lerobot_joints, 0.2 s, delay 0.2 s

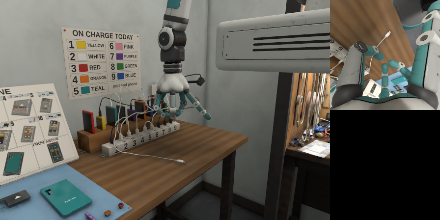R joints -2 33 132 1 16 -92, 424 13 158, -2 0 -100, -5 100 0, 18, tips 0 -18 131, 110 -36 132, 10 13 131, -10 13 131, -111 -36 131. Torso joints 851. Base. Camera -32 560 354, 65 -72 -23, -74 -67 -1
{"j1.pos": -1.7, "j2.pos": 33.3, "j3.pos": 131.8, "j4.pos": 1.1, "j5.pos": 16.0, "j6.pos": -92.0, "grip.pos": 11, "thumb_x.pos": 0.0, "thumb_y.pos": -17.9, "thumb_z.pos": 130.8, "index_x.pos": 110.3, "index_y.pos": -35.8, "index_z.pos": 131.6, "middle_x.pos": 9.7, "middle_y.pos": 13.4, "middle_z.pos": 131.3, "ring_x.pos": -9.6, "ring_y.pos": 12.9, "ring_z.pos": 131.1, "little_x.pos": -111.1, "little_y.pos": -36.1, "little_z.pos": 130.6, "t1.pos": 850.6, "forward.pos": 0.0, "left.pos": 0.0, "turn_left.pos": 0.0}

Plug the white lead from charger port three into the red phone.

{"j1.pos": -2.1, "j2.pos": 45.6, "j3.pos": 128.1, "j4.pos": -2.1, "j5.pos": 6.2, "j6.pos": -88.6, "grip.pos": 13, "thumb_x.pos": 0.0, "thumb_y.pos": -18.3, "thumb_z.pos": 132.2, "index_x.pos": 112.0, "index_y.pos": -36.5, "index_z.pos": 129.5, "middle_x.pos": 10.9, "middle_y.pos": 14.3, "middle_z.pos": 132.4, "ring_x.pos": -10.7, "ring_y.pos": 14.3, "ring_z.pos": 132.4, "little_x.pos": -112.4, "little_y.pos": -36.2, "little_z.pos": 128.9, "t1.pos": 850.7, "forward.pos": 0.0, "left.pos": 0.0, "turn_left.pos": 0.0}
